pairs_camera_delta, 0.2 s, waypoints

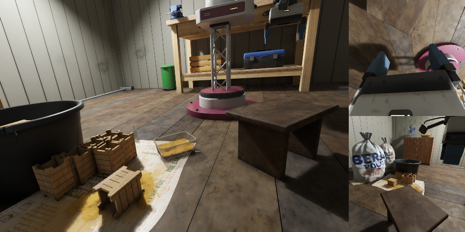R 403 -288 636, 9 95 29, -91 -3 40, 94. Camera 377, -9 -95 -29

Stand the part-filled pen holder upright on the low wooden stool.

position x=-52 y=+29 z=-19 rotation rx=-0.6 ry=-6.7 rz=-2.0
